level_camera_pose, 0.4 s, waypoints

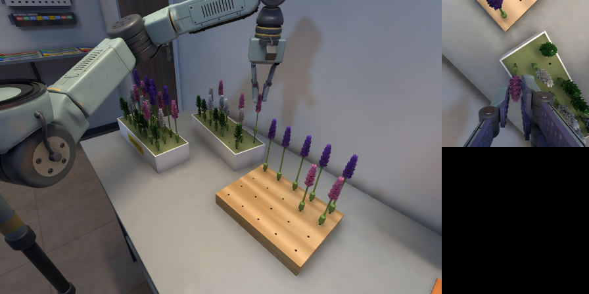R 117 232 607, 0 100 0, -100 0 3, 13. Base. Camera 461, 1 56 83, 100 -2 0
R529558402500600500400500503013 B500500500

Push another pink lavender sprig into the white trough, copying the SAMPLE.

R529560402500600500400500503011
